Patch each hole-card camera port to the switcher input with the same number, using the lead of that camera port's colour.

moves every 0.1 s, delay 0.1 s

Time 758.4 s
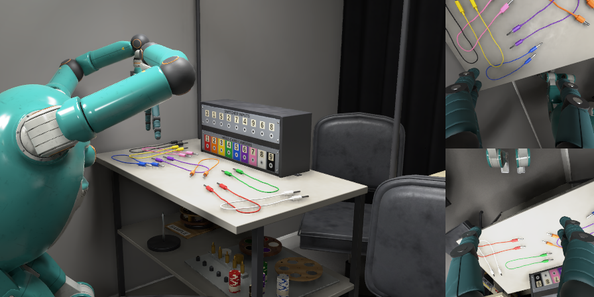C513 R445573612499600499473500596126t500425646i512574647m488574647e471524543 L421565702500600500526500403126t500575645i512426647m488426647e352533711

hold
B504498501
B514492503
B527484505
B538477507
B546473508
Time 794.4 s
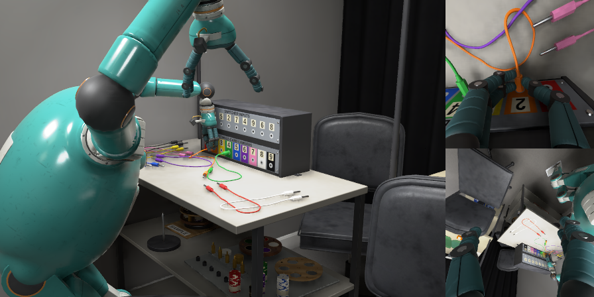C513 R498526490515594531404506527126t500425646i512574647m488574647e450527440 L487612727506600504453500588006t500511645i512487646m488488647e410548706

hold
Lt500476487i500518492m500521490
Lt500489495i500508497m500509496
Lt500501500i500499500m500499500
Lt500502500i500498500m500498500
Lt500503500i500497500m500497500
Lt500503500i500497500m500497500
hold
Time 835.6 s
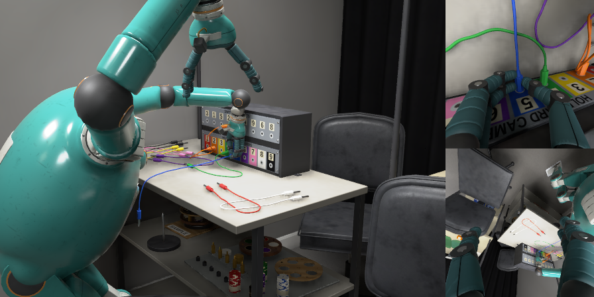C513 R498526490515594531404506527126t500425646i512574647m488574647e450527440 L509612696489595528453470583006t500511644i512488646m488488646e443556697

hold
L500500500500500500500
hold
hold
hold
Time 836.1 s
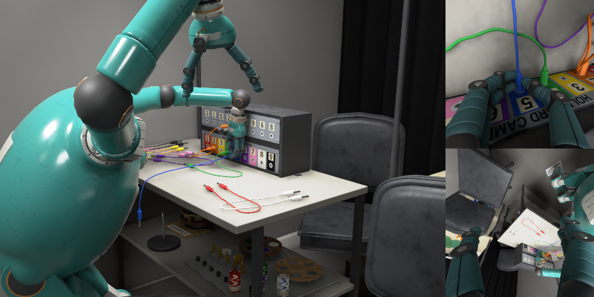C513 R498526490515594531404506527126t500425646i512574647m488574647e450527440 L509612696489595528453470583006t500511644i512488646m488488646e443556697

Lt500481490i500514494m500517493
Lt500495498i500504499m500504499
Lt500501500i500499500m500499500
Lt500502500i500498500m500498500
Lt500503500i500497500m500497500
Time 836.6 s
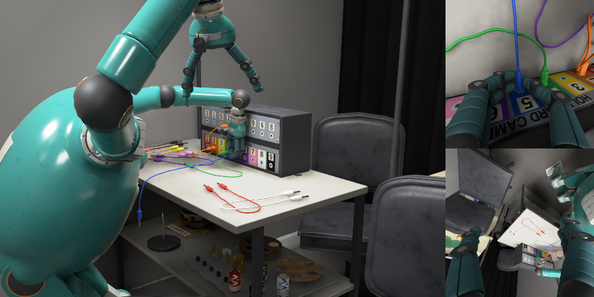C513 R498526490515594531404506527126t500425646i512574647m488574647e450527440 L509612696489595528453470583009t500513645i512486646m488487647e443556697

Li500497500m500497500
hold
Lt500502500i500499500m500498500
Lt500502500
Lt500502500
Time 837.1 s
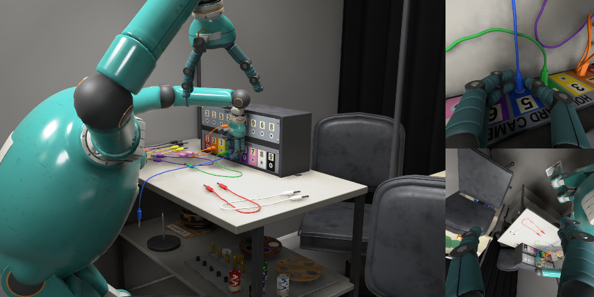C513 R498526490515594531404506527126t500425646i512574647m488574647e450527440 L509612696488595528453470583016t500516645i512483646m488483647e443556697

L500499500t500505500i500496500m500496499
L499496499
L499491498m500497500
L497482497499499500500
L492476493499495500500t500501500
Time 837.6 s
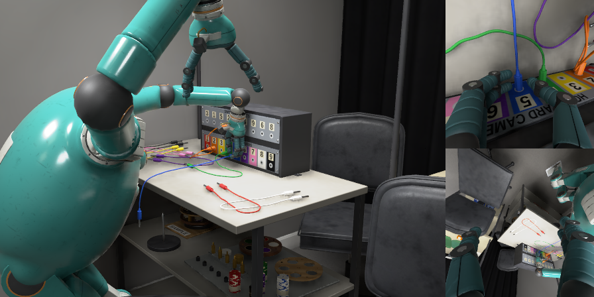C513 R498526490515594531404506527126t500425646i512574647m488574647e450527440 L509610696489595528453470583024t500521645i512480646m488480646e443555697

L482473485498488499500e490485504
L472472479497479497500e483480507
L464472474496471496500e476481509
L459473472495466496500e472484509
L456474473496463495500e465484510
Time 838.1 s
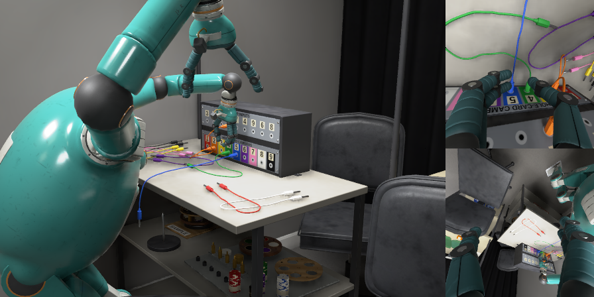C513 R498526490515594531404506527126t500425646i512574647m488574647e450527440 L497596687485597520429476566026t500522645i512479646m488479647e435547700

L454481475496462494500e461486509
L452488479497462494500e453485508
L450495485498462494500
L450499495498463494500
L457500509499463494500
